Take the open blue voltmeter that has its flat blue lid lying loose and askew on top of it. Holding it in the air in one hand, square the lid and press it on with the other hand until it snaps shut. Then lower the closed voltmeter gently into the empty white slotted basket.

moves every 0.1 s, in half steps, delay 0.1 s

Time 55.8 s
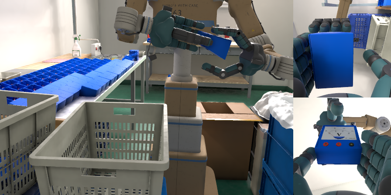C515 R549512508596523514487493599093t500432680i543550684m514550684r486550684l457550684e482508582 L563522507402480509480598502106t500563681i543431684m514431684r486431684l457431684e631524584

L510498503
R498496504 L521500502
R494504502501500504500 L542504500
R488514501500502510500 L556506499
R476532497498504521500 L571502503
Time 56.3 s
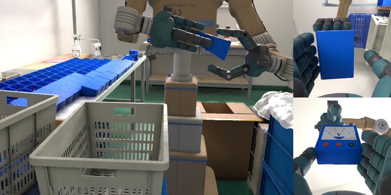C515 R548513507596525514487493599093t500432680i543550684m514550684r486550684l457550684e482508581 L570524506402480509480598502107t500564680i543431684m514431684r486431684l457431684e633523583

R465550496498504531500 L580492512498498501500
R450564492499506540500 L577474529497498500500
R439572487499508547500 L568458547
R427570488499510550500 L550444563
R419566487499512550500 L534440569
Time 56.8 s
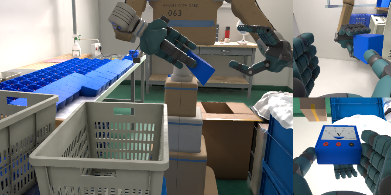C515 R536531504582556509496491599093t500432680i543550684m514550684r486550684l457550684e480507581 L590519513402481508481598501107t500564680i543431684m514431684r486431684l457431684e647521589

R410558488500512552500 L519450560
R406550489502512550500 L509464543501502502500
R400538488500514549500 L502480523
R397528490500514549500
R392518494500516549500 L498496504
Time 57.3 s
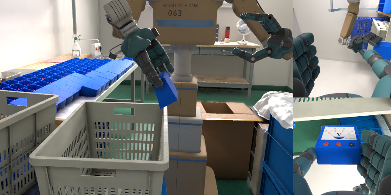C515 R510546500550587502511492599093t500432680i543550684m514550684r486550684l457550684e477506581 L594510524402481509481598502107t500564680i543431684m514431684r486431684l457431684e659523602

R393510498500516549500
R397512500501516546500
R404520503502516540500
R421540503502512533500
R441560503500508524500
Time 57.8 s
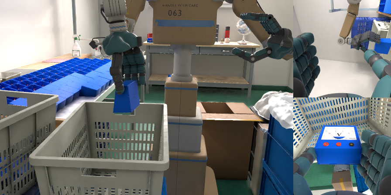C515 R482552499511599499528498596093t500432680i543550684m514550684r486550684l457550684e475505581 L594510524402480509480598502107t500564680i543431684m514431684r486431684l457431684e658523602

R466582504499506516500
R483598504499504508500
R496608505
R501608504
R503594505
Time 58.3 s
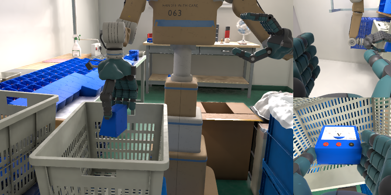C515 R475577499501600499531500595093t500432680i543550684m514550684r486550684l457550684e477509583 L594510524402480509480598502107t500564680i543431684m514431684r486431684l457431684e658523602

R503572505
R502546506
R501524509
hold
R500498507500500500500
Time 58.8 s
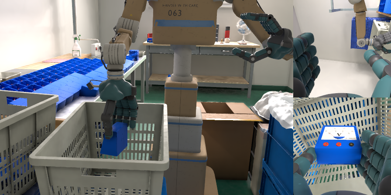C515 R475592499501600499531501595093t500432680i543550684m514550684r486550684l457550684e480507581 L594510524402480509480598502107t500564680i543431684m514431684r486431684l457431684e658523602

hold
hold
hold
hold
R501496509 L498498504
R500506507e505490487 L498506504e491510487
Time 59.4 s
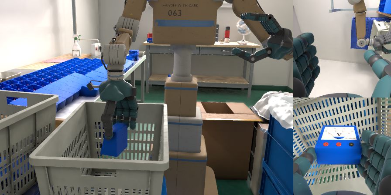C515 R476593498501600499531501595093t500432680i543550684m514550684r486550684l457550684e480506581 L594510524402480509480598502107t500564680i543431684m514431684r486431684l457431684e658523602

R500518507e504504485 L498520504e491522487
R499530508e503518488 L500532503e492534489
R500536507e504522485 L500540503e491540487
R499546508e506518481 L498548504e488544487
R500542507e506520484 L498544504e489542488
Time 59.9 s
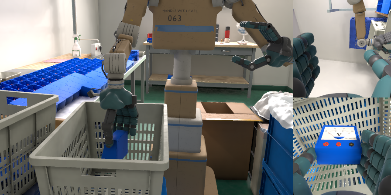C515 R476602499501600499531500595093t500432680i543550684m514550684r486550684l457550684e480512580 L594519524402480509480598502107t500564680i543431684m514431684r486431684l457431684e658530602

R500534507e503524488 L497538502e491540487
R500528507e503528490 L498532504500500500500e493538487
R499532508e502528489 L498534504e493538487
R499532508e502528489 L500534503e493538487
R499534508e502526489 L498536501e493538487
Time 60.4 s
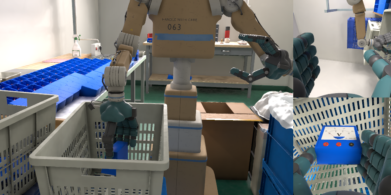C515 R476613499501600499531500595093t500432680i543550684m514550684r486550684l457550684e480524580 L594530524402480509480598502107t500564680i543431684m514431684r486431684l457431684e658541602

R500532507e502526489 L497534502e493538487
R500532507e502528489 L498534504e495538489
R499532506e502528489 L498534504e495540489
R499534508e502530489 L500536503e495540489
R499534508e500530490 L500536503e495540489
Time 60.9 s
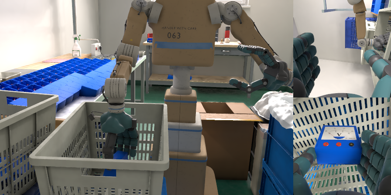C515 R476624499501600499531500595093t500432680i543550684m514550684r486550684l457550684e480535580 L594541524402480509480598502107t500564680i543431684m514431684r486431684l457431684e658551601

R499532506e500530490 L498534504e495538489
R499530506e502530489 L498532504e495540489
R499532506e502532489 L498534504e495538489
R499532506e500534490 L500534503e495540489
R501528504e500536493 L498530501e497540490
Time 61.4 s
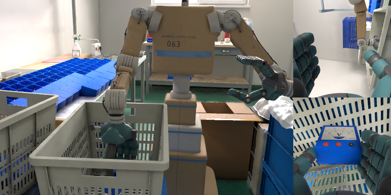C515 R476634499501600499531500595093t500432680i543550684m514550684r486550684l457550684e480548581 L594551524402480509480598502107t500564680i543431684m514431684r486431684l457431684e659562601

R499518506e498536494 L498520501e499536488
R498508504e500518493 L498508504e497522490
R498498504
hold
hold
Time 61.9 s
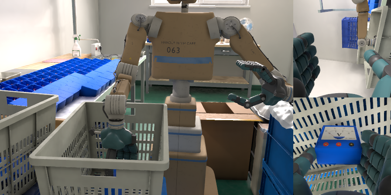C515 R476638499501600499531501595093t500432680i543550684m514550684r486550684l457550684e479558582 L594555524402480509480598502107t500564680i543431684m514431684r486431684l457431684e660569601

hold
hold
R501498504
R501502504
R499504506
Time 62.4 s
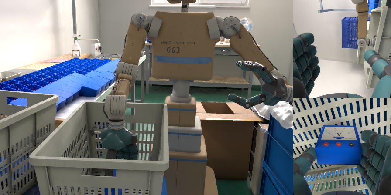C515 R476639499501600499531501595093t500432680i543550684m514550684r486550684l457550684e479557582 L594555524402480509480598502107t500564680i543431684m514431684r486431684l457431684e660569601

R499506506
R499506506
R501506504
R501506504
R499506506
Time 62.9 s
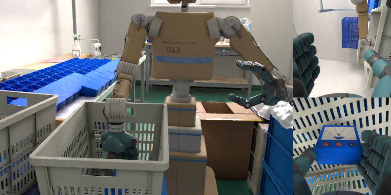C515 R476642499501600499531500595093t500432680i543550684m514550684r486550684l457550684e480557581 L594555524402480509480598502107t500564680i543431684m514431684r486431684l457431684e660569601

R499506506
R499506506
R500504507
R500504507
R500506507
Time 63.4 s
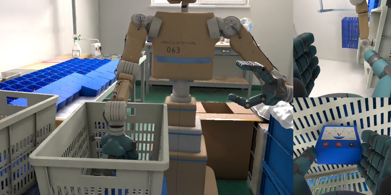C515 R476644499501600499531500595093t500432680i543550684m514550684r486550684l457550684e480555580 L594555524402480509480598502107t500564680i543431684m514431684r486431684l457431684e660569601

R500506507
R501504504
R500504507
R500504507
R499494508
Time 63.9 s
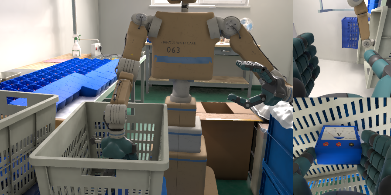C515 R476647498501600499531501595093t500432680i543550684m514550684r486550684l457550684e481552577 L594555524402480509480598502107t500564680i543431684m514431684r486431684l457431684e660569601

R500492510
hold
hold
hold
hold
Rt500532498i500487498m500486498r500486498l500487498
